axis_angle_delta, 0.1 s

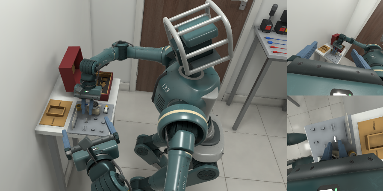R 444 57 53, 0 35 -94, 100 4 1, 20. L 351 383 347, 46 -88 -13, -88 -47 10, 110. Base. Camera 204 858 946, 0 -73 -68, -99 -9 9

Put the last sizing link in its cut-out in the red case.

right position: 0.0 0.2 -0.3; rotation: -0.66 -0.75 0.02 0.3
left position: 0.0 0.0 0.0
